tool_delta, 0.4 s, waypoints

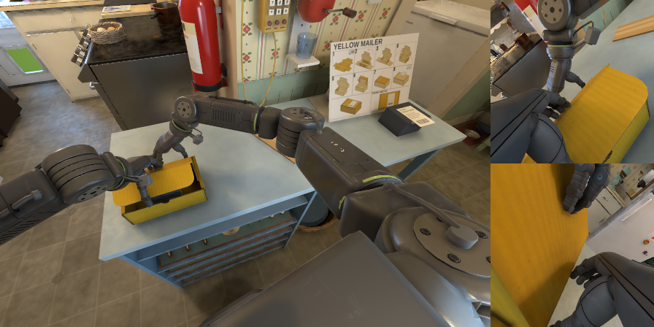R -231 493 410, -1 100 3, -94 0 -35, 65, tips 13 1 105, 18 79 105, 3 78 105, -11 79 102, -23 79 90. L -226 416 272, 11 99 0, 10 -1 -100, 81, tips 14 19 98, 18 -95 101, 3 -95 103, -10 -92 101, -24 -87 86. Base. Head -28 50. Camera 1346, 1 78 63, 100 -1 0

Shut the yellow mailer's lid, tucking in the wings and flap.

R506496500500500502501t500500500i500500500m500500500r500500500 L501496513529500503500t499494503i499508504m500505502r500501501l500501501 B500500500
